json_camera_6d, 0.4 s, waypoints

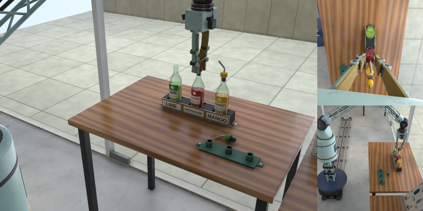R 173 -169 1452, 1 89 46, 65 -35 67, 39. Base. Camera 747, -1 -89 -46
{"arm": {"position": [0.173, -0.169, 1.452], "rotation": [-0.760, -0.295, 0.579, 0.650, -0.354, 0.673], "gripper": 0.039}, "base": [0.000, 0.000, 0.000]}

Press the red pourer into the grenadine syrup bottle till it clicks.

{"arm": {"position": [0.172, -0.169, 1.452], "rotation": [-0.758, -0.298, 0.580, 0.652, -0.354, 0.671], "gripper": 0.020}, "base": [0.000, 0.001, 0.000]}
